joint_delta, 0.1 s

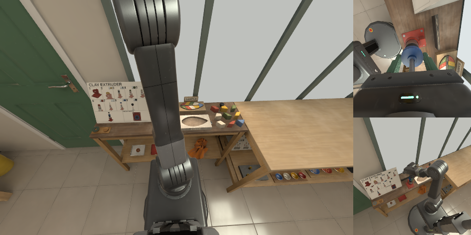R joints -17 24 102 0 54 117, 452 53 198, 0 0 -100, 99 -16 0, 58. Torso joints 478. Base. Camera -91 -3 717, 66 -3 -75, -4 -100 0

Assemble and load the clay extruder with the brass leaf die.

R500500501500500667488 B500500500
